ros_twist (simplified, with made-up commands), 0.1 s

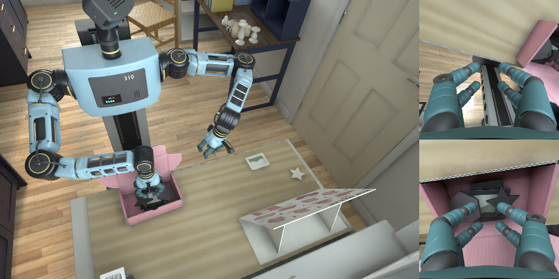R 409 3 109, 0 0 -100, -11 -99 0, 30, tips 18 -26 129, 19 20 129, -19 19 128, -19 -19 129. L 355 270 182, -15 -22 -96, 33 -93 16, 30, tips 19 23 131, 19 -23 131, -19 -23 131, -19 23 131. Base. Camera 931 -46 1051, -56 31 -77, 40 91 8

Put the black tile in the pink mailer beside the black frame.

right_twist: {linear: {x: -0.003, y: 0.003, z: -0.107}, angular: {x: 0.01, y: -0.02, z: 0.05}}
right_gripper: {position: 0.061}
right_thumb: {thumb_x: 0.003, thumb_y: -0.072, thumb_z: 0.004}
right_index: {index_x: -0.005, index_y: 0.119, index_z: 0.011}
right_middle: {middle_x: -0.005, middle_y: 0.127, middle_z: 0.016}
right_ring: {ring_x: -0.005, ring_y: -0.130, ring_z: 0.017}
left_twist: {linear: {x: -0.030, y: -0.125, z: 0.145}, angular: {x: -0.84, y: 0.79, z: 1.33}}
left_gripper: {position: 0.023}
left_thumb: {thumb_x: 0.000, thumb_y: 0.000, thumb_z: 0.000}
left_index: {index_x: 0.000, index_y: 0.000, index_z: 0.000}
left_middle: {middle_x: 0.000, middle_y: 0.000, middle_z: 0.000}
left_ring: {ring_x: 0.000, ring_y: 0.000, ring_z: 0.000}
cmd_vel: {linear: {x: 0.000, y: 0.000}, angular: {z: 0.00}}
